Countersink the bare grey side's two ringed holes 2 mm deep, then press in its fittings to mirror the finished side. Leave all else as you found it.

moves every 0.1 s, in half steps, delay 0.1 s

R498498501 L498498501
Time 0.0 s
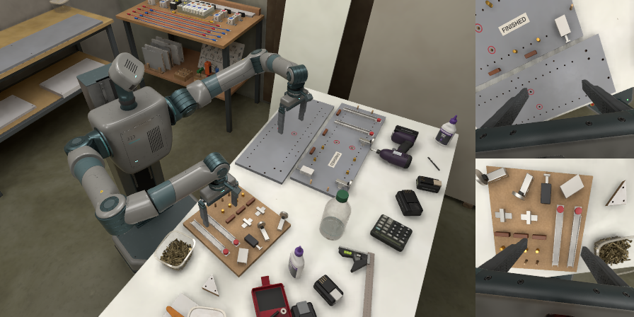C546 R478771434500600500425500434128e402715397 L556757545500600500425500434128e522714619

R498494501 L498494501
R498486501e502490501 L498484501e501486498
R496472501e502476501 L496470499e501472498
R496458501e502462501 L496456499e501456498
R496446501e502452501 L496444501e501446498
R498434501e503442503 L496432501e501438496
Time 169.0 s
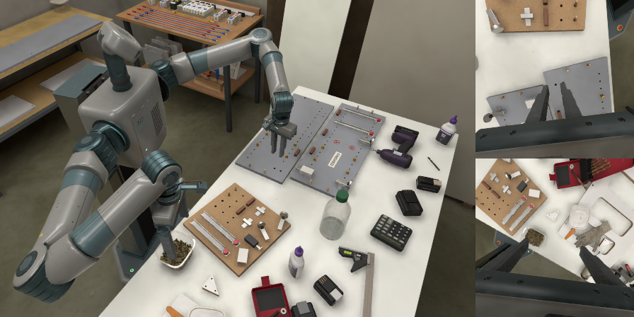C546 R454710374500600499486499401122e389679333 L535759500501600501422500562028e520673584

L407498395499506502500
L409498394500506500500
L407500395500508500500
L410504396498508501500e507502382
L416518403e503508387
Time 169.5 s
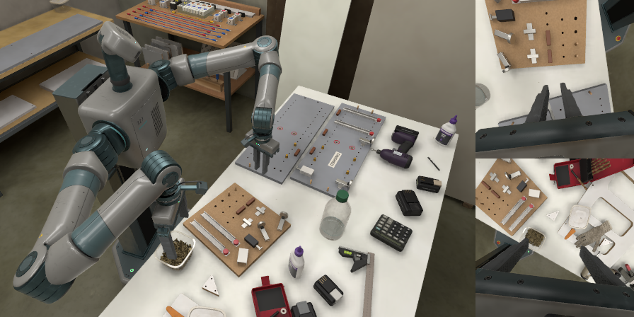C546 R453710374500600500486500401122e389679333 L514759475501600501425500566028e524671556

L424536413498506501500e500520392
L434564425498506501500e500542402
L443584435498508501500e498554409
L452596447e497566422
L462594459498506501500
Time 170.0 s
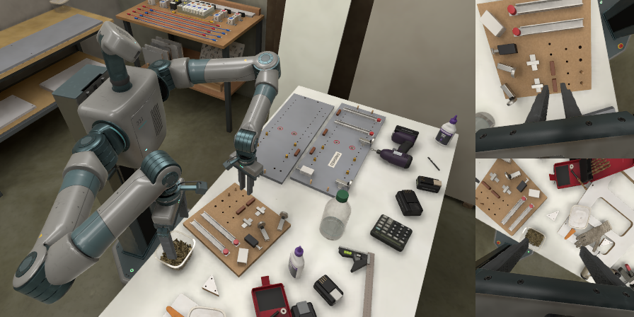C546 R453710374500600500486499401122e389679333 L502771459500600500428500569028e524676539

L474578472
L481558484
L490534492
hold
hold
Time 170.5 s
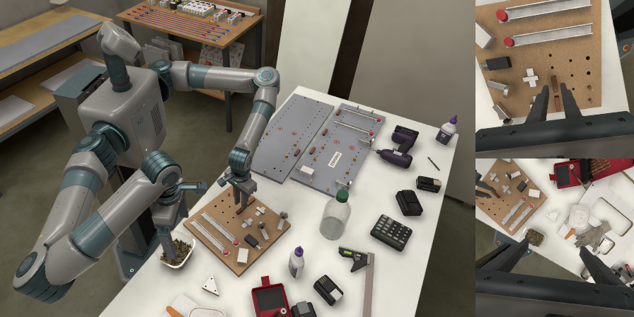C546 R453710374500600500486500401122e389679333 L497785454500600500429500571028e523687529

hold
hold
L499510502
L499522502
L499532502
L499534502
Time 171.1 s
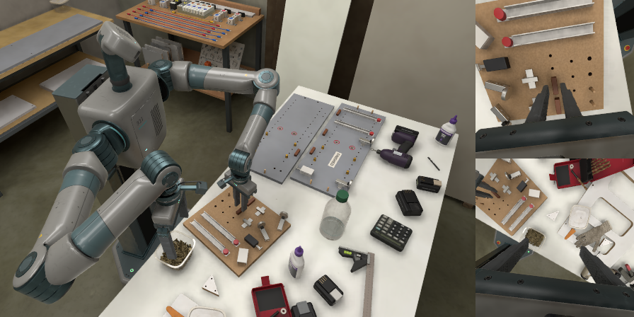C546 R453710374500600500486500401122e389679333 L497787454500600500429500571028e523689529

L499530502
L499524502
hold
L499506502
hold
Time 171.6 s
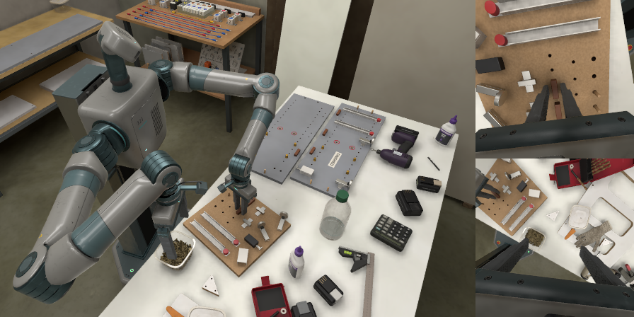C546 R453710374500600500486500401122e389679333 L497793454500600500429500571028e523693528

hold
hold
L499498502500500500472
hold
hold
hold
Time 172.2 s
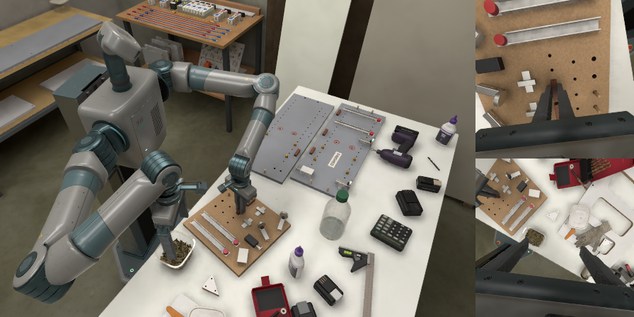C546 R453710374500600500486500401122e389679333 L497793454500600500429500571013e523694528

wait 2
L499492502
L499484502
L499470502
Re502504499 L501458504e501468502
L505438511
L511422518
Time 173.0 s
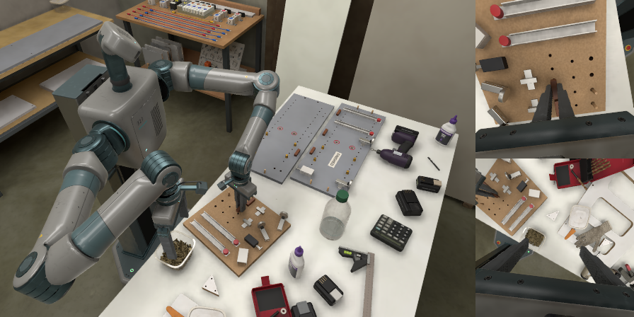C546 R453710374500600500486500401122e389679333 L497788454500600500429500571013e523691529

L519404530500498500500
L528396542500496500500
L538396554500494500500
L546404564e501438579
L556424576502496501500
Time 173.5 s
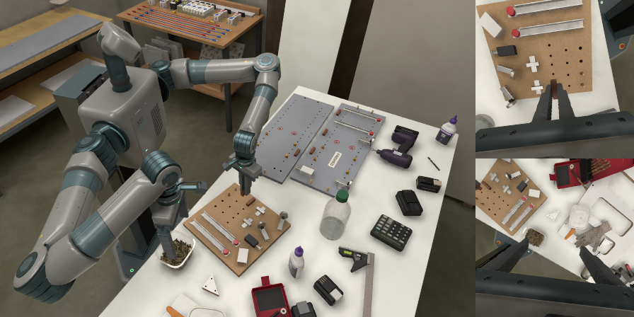C546 R453710374500600500486500401122e389679333 L503768461500600499428501569013e524678539

L563444587502494501500
L570468599
L578484605500494500500e494496616
L582496610e491504610
L582498612499494498500e486506608
